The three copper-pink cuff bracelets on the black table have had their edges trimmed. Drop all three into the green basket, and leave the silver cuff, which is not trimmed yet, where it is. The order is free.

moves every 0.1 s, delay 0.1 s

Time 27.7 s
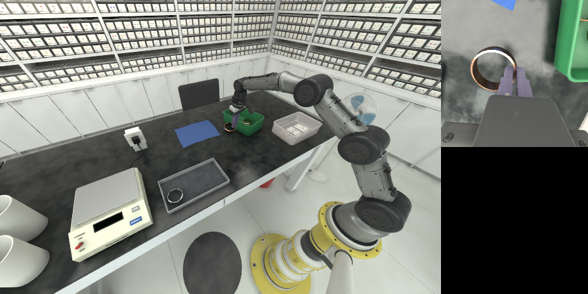C544 R526625420493598517577495563005e570547351

R536500541504500501500
R536500542504500501500
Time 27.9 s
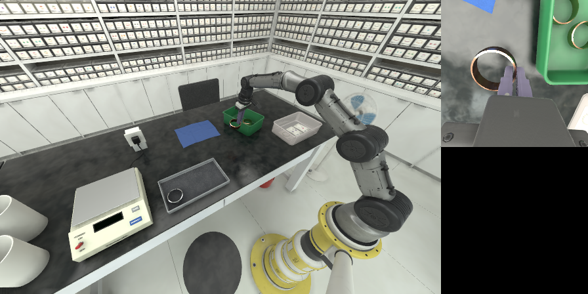C544 R534625429492598519577494563005e575549355

R535501541503500501500
R532502538502500501500
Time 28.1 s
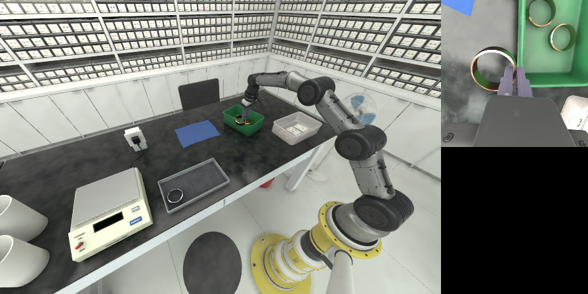C544 R542625438491597522577493563005e579553360

R528502533502500500500
R521505524
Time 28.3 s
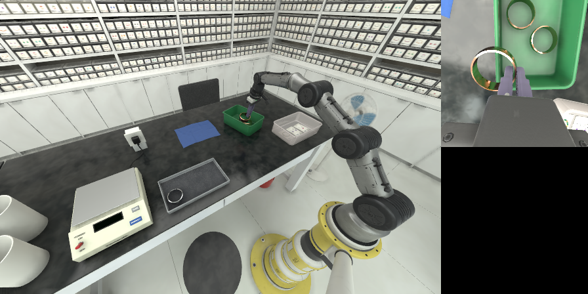C544 R550626446491597523577492563005e582558365

R513507515501500500500
R506505507
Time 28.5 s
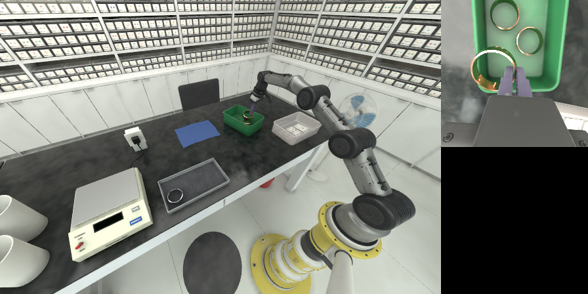C544 R554627451491597524577492563005e583562367

hold
R500500500
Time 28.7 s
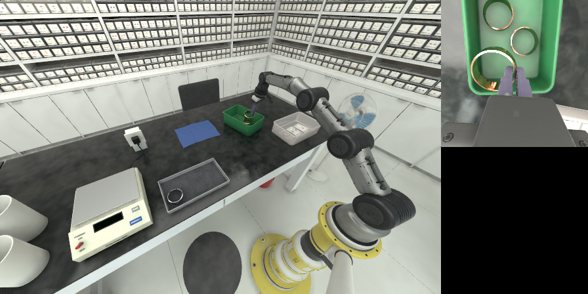C544 R555628452491597524577492563005e583562368

hold
R500502500
R500513500
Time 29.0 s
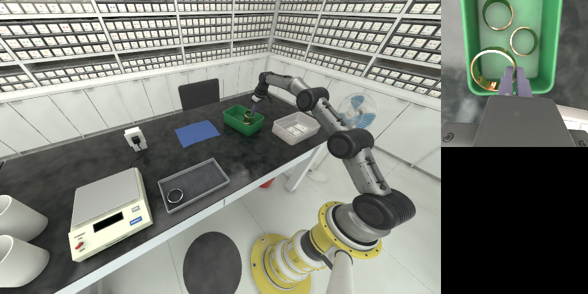C544 R555628452491597524577491563005e583562368

R500526500
R500536500
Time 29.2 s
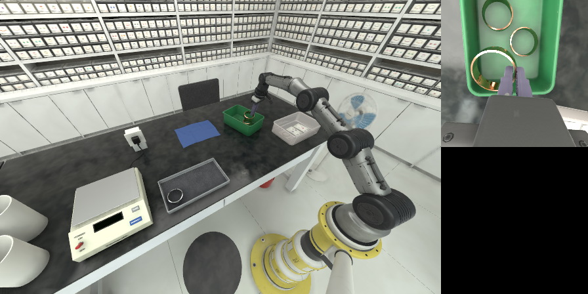C544 R555632452491597524577492563005e583564368

R500539500
R500536500
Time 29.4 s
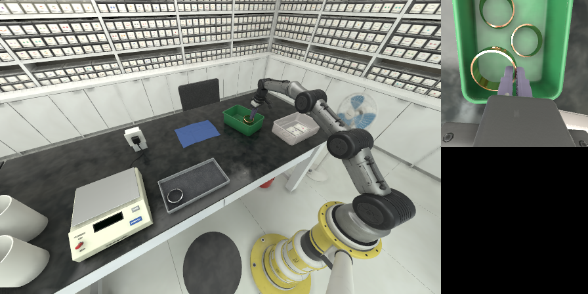C544 R555640452491597524577492563005e583567369

R500527500
R500517500
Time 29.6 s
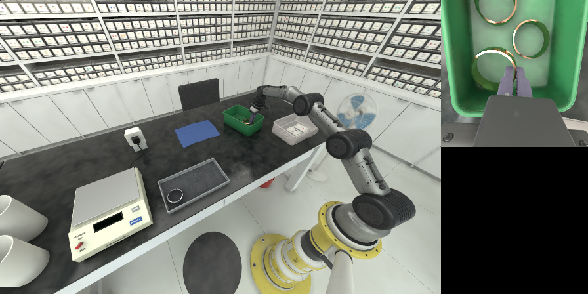C544 R555648452491597524577492563005e583570370

R500508500500500500526
hold
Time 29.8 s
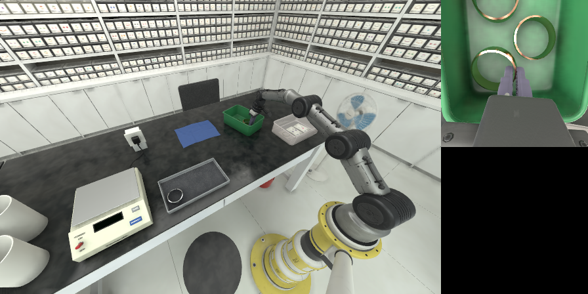C544 R555651452491597524577492563005e583571370

hold
hold
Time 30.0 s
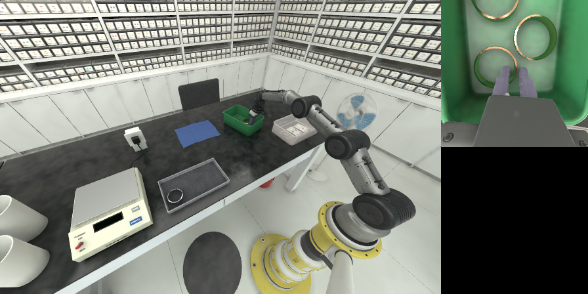C544 R555651452491597524577492563029e583571370

R500500500
hold
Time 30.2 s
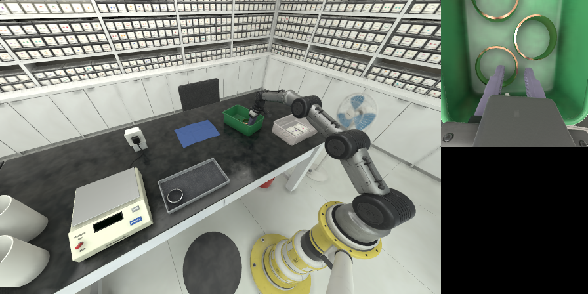C544 R555651452491597524577492563031e583571370

hold
R500490500
R500479500
R500467501
